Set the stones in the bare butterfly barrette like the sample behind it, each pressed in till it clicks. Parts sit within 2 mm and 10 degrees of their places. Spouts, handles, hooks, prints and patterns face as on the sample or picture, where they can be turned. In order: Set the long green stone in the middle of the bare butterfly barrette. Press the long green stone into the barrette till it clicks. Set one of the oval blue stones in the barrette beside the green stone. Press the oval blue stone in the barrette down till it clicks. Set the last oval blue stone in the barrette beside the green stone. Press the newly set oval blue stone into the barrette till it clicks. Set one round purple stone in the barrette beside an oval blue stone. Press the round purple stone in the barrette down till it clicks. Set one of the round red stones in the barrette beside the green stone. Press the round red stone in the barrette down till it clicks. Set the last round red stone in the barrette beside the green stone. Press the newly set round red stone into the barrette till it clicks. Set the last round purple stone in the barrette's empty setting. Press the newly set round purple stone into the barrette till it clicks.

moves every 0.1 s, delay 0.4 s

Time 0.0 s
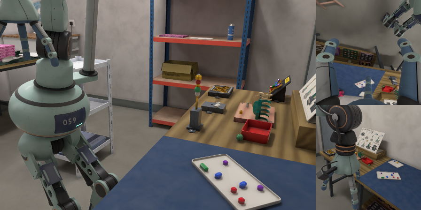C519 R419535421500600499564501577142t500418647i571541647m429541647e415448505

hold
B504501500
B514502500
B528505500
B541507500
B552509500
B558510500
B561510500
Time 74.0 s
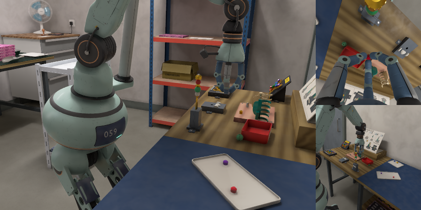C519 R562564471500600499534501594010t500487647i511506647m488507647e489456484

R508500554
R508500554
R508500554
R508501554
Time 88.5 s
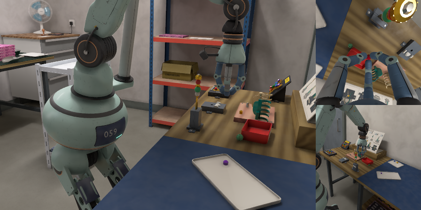C519 R560564464500600499534501594010t500488647i511506647m488507647e488456482

R509500555
R510500555501500500500
R510500555
R509500554
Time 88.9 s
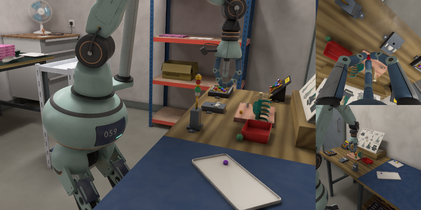C519 R564564488500600499534501594010t500488647i511506647m488507647e490455489

R510500554
R510500555
R510501555
R509501556
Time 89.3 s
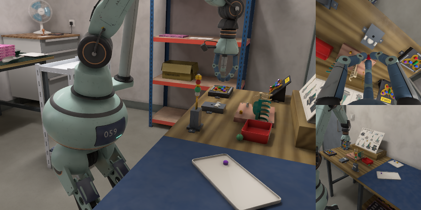C519 R568564512500600499534501594010t500488647i511506647m488507647e494457496

R509502555
R510504555
R510508555
R509513553
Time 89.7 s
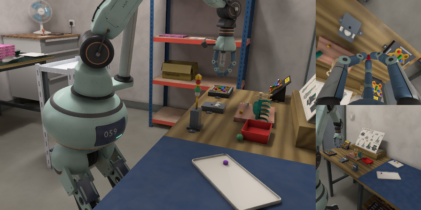C519 R573564536500600499534501594010t500488647i511506647m488507647e500461506

R509517550
R508522544
R507527538
R504527526
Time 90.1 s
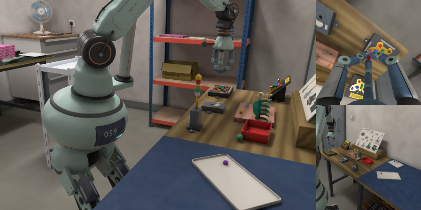C519 R577566560500600499534501594010t500488647i511506647m488507647e507468518

R503524516
R502518509
R501512505
R500506502
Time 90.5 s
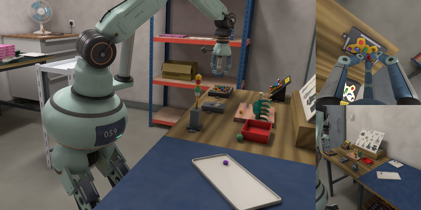C519 R580576578500600499534501594010t500488647i511506647m488507647e514479531

hold
hold
hold
R500504499
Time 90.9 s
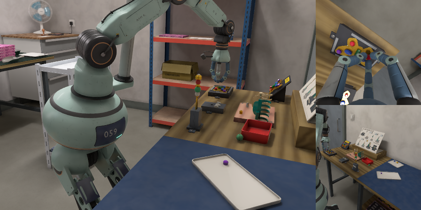C519 R580583582500600500534500594010t500488647i511506647m488507647e517485535

R500508498
R500510498
R500510499
R500508500
R500505500
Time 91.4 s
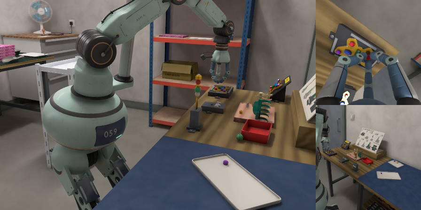C519 R580584582500600500534500594010t500488647i511506647m488507647e517485535

R500503500
hold
hold
hold
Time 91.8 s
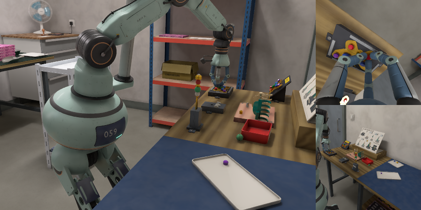C519 R580588581500600500534500594010t500488647i511506647m488507647e518486535

R500500500i499500500m501500500
Rt500499500i501501500m499501500
Rt500497500i503502500m497502500
hold
Ri502501500m498501500
R500499500t500498500m500499500
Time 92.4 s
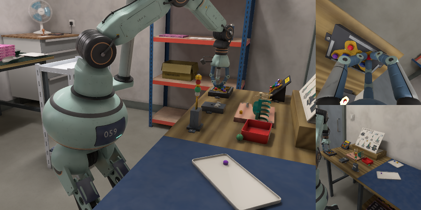C519 R580589581500600500534500594010t500488646i511507647m488507647e518487535

R500494501
R500490501m501499500
R500492501
hold
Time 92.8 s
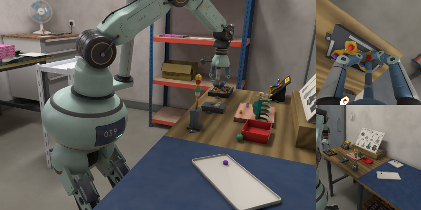C519 R580589581500600500534500594016t500485646i514508647m486509647e518487535

hold
hold
Rt500505500i495497500m505497500
hold
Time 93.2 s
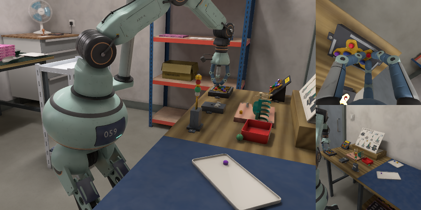C519 R580586582500600500534500594016t500484646i514508647m486508647e517485535

Ri495497499
Rt500505500i494497499m505497499
Rt500505500i495497499m505497499
Rm505497500
Rt500505500i496498500m504498500
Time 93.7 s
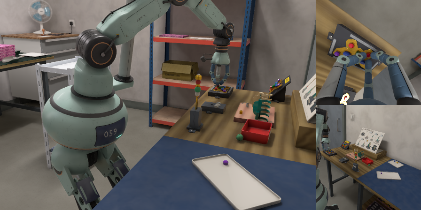C519 R580586582500600500534500594010t500487647i512507647m489506647e517485535

Rt500504498i495497497m505497497
R500502500t500505498i494496497m506497497
R501505499t500505497i493496496m507496496
R501507499i494496497
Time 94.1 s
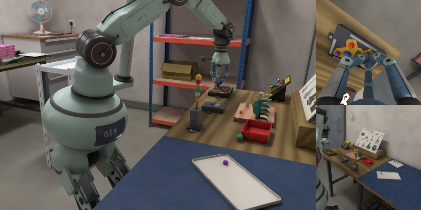C519 R580586582500600500534500594000t500492647i507504647m493504647e517485535

R500510500t500508497i491495495m509495495
R500514499
R499516499499500501500t500507497
R499518500t500507496i489493494m510494494
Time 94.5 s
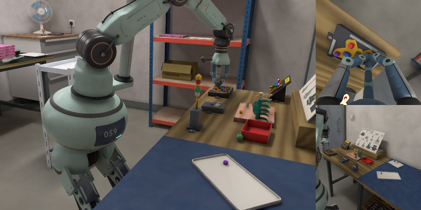C519 R581587582500600500534500594000t500493647i507504647m494504647e518486535

Rt500507496m511493493
Rt500506497i490494495m509494495
hold
hold
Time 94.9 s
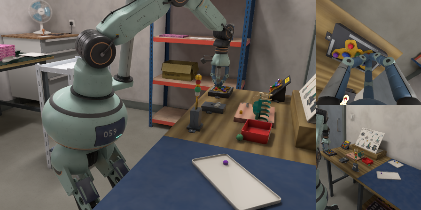C519 R581588582501600500534499594000t500494647i507505647m494504647e518487535

R500507499t500505498i492495496m508495496
R500497499t500498500i498498498m502499498
R500492500t500492500i505502499m495503499
R499488499t500490500i508504499m492504499
R498483496
R498479493
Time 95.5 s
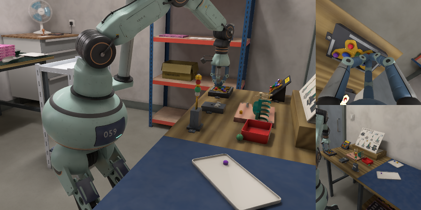C519 R581588582500600500534500594000t500494646i507505647m493504647e518487535

R497474484t500498500
R496471474
R493473463
R491478455
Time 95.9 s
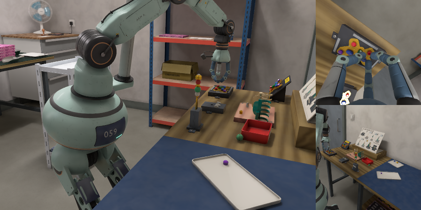C519 R580582581500600500534501594015t500484646i513508646m487507646e517484534

R490484450
R490488448
R490492448
R490495447
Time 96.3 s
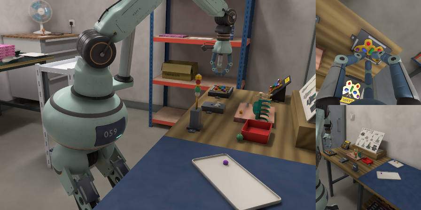C519 R578570568500600500534500594018t500483646i515509646m486508646e512475526

R490497447
R491498447
R490499447
R490500447
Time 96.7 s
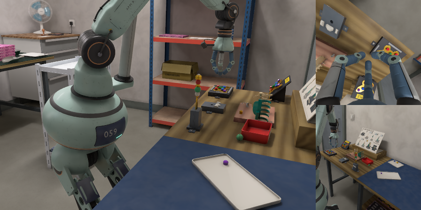C519 R574566545500600500534500594018t500483646i515509646m486508646e505465513

R490500448
R490500446
R490500447
R490500447
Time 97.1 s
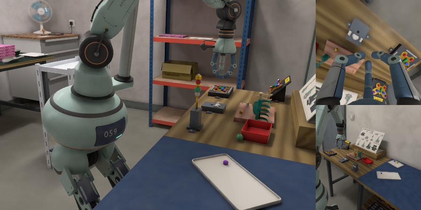C519 R569565522500600500534500594018t500483646i515509646m486508646e498459502

R490500447
R490500447
R491500447
R491500447
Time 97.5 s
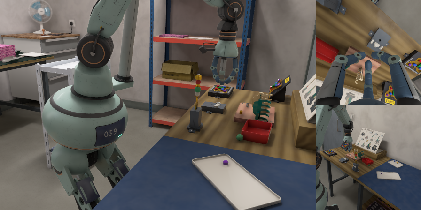C519 R565565499500600500534500594018t500483646i515509646m486508646e492456493

R490500447
R490500447500500500500
R490501447
R490502448
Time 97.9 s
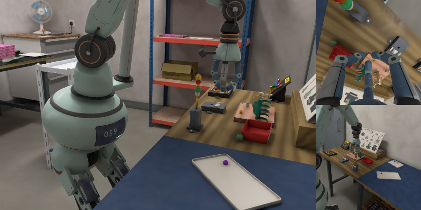C519 R561565476500600500534500594018t500483646i515509646m486508646e489455487

R491504448
R490506447
R490509448
R491512449
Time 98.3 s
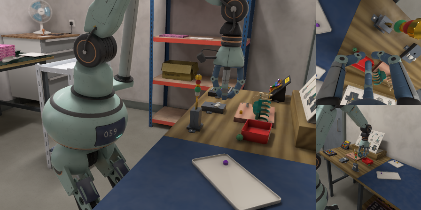C519 R556565452500600500534500594018t500483646i515509646m486508646e488456480

R491518450
R492522452
R493527459
R494530467
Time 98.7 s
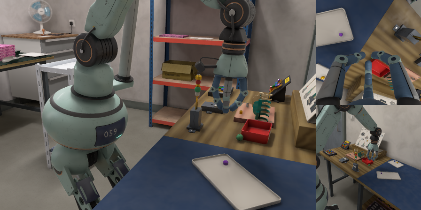C519 R552568430499600500534500594018t500483646i515509646m486508646e490460472

R495528477
R497524485
R499518492
R499513496
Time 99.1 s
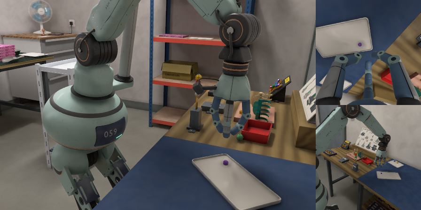C519 R548578410499600500534500594018t500483646i515509646m486508646e494468461

R499506498
hold
hold
R501507501500500499500
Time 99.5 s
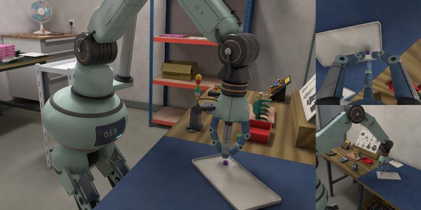C519 R547588404499600500534500594018t500483646i515509646m486508646e497474454

R502513501
R501512500
R501508500
R500504500
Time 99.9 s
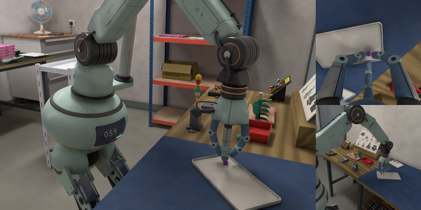C519 R547589404500600500534501594018t500483646i515509646m486508646e498475454

hold
hold
Rt500505500i496498500m504498500
hold
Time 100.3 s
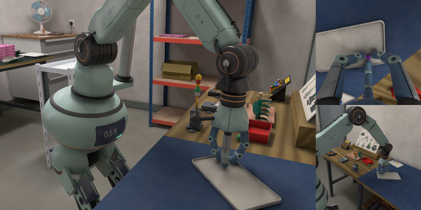C519 R548594404500600500534500594018t500483646i515509646m486508646e499477453

Ri496498500m504498500
Rt500505500i496497500m504498500
Rt500501499i499499499m501499499
Ri498499499m502499499
R500498500
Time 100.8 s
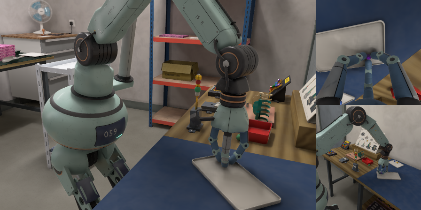C519 R548594404500600500534500594011t500487647i512507647m488507647e499477453

R500494500
R500487502
R501481504
R503474509
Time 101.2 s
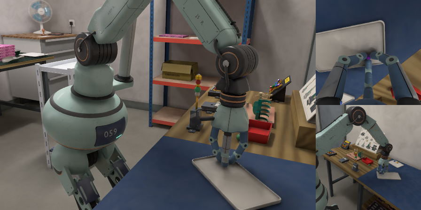C519 R548594404500600500534500594010t500487646i512507647m489507647e499477453

R505468516t500501500
R507466527
R509468537500499500500
R511472545500498500500
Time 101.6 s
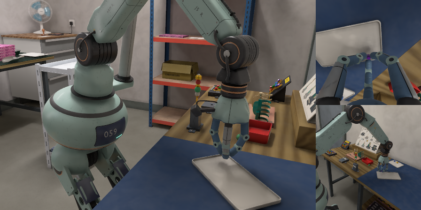C519 R548587406500600500534500594010t500487646i512507647m489507647e498474455

R512478550
R513484552501499501500
R513488553501498501500m502498499
R513491552
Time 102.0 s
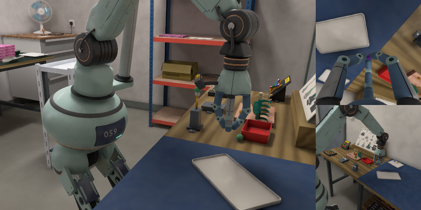C519 R551573419501600499533501595010t500487646i512507647m489507647e494466463

R514493553501499500500
R514495554501499500500
R514496554500498500500
R513498553i499499499
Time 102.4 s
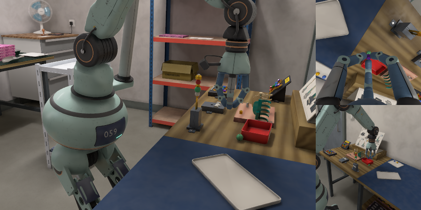C519 R557566441500600499530501595010t500487646i512507647m489506647e491459474

R513499554501499500500
R514500553501498500500
R514500554
R514500554501499500500
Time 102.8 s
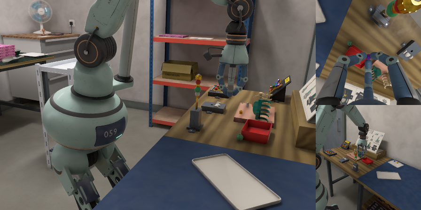C519 R563564465500600499528501596010t500487647i512507647m489506647e490457482

R514500554501499500500
R514500554501498499500
R513500554
R514500554501499500500
